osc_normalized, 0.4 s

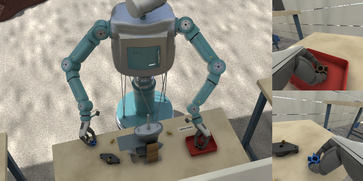R 556 -330 39, 37 44 -82, 77 -64 0, 13, tips 15 25 124, 16 62 126, 6 44 65. L 597 304 19, 51 -27 -82, -47 -88 1, 15, tips 16 -24 124, 16 -64 126, 7 -45 63. Base. Camera 1617 -44 1711, -66 -1 -75, 3 100 -4

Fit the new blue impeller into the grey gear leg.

[0.056, 0.228, 0.442, 0.001, -0.007, 0.188, 1.00, 0.000, 0.000, 0.000, 0.000, 0.000, 0.000, 0.000, 0.000, 0.000, -0.001, 0.000, 0.058, 0.000, 0.000, 0.000, 0.38, 0.000, 0.059, 0.000, 0.000, -0.071, 0.001, 0.000, 0.006, 0.035, 0.000, 0.000, 0.000]
